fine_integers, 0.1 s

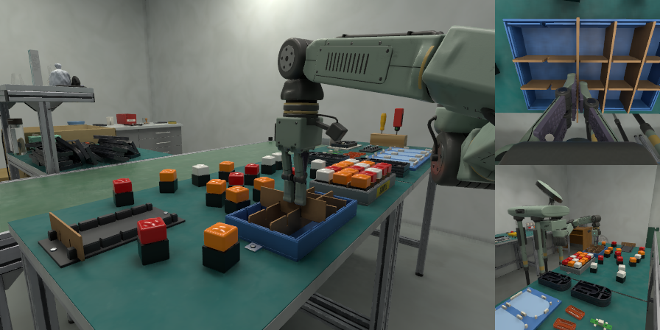R 466 237 73, 0 1 -100, 2 -100 -1, 2. Base. Camera 189 689 241, 65 -73 -21, -74 -67 0
46580,23701,7307,-31344,-329,-76,196,0,0,0

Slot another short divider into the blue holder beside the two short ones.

46577,23705,6703,-31359,-329,-39,2,-13,-16,-1
